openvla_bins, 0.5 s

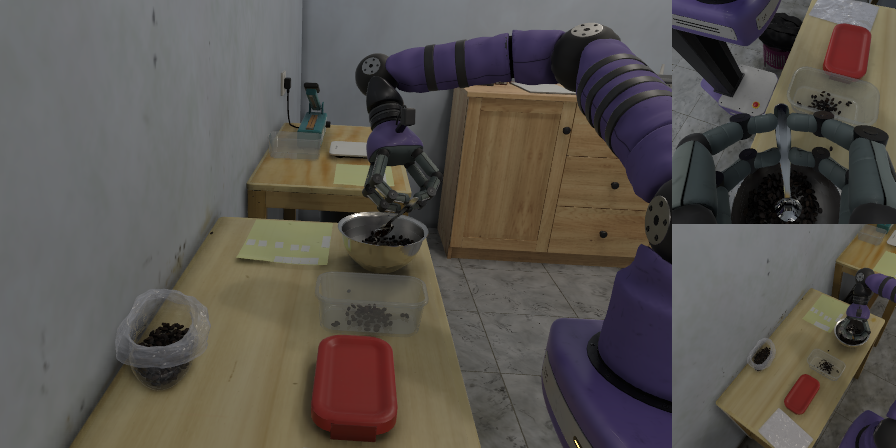R 115 -23 897, 17 93 -33, -95 7 -29, 7, tips 18 -13 130, 18 11 130, -18 11 130, -18 -11 130. Camera 451, 4 -93 -37

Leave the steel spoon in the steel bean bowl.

126 160 142 136 127 130 0 128 128 128 128 128 128 128 128 128 128 128 128
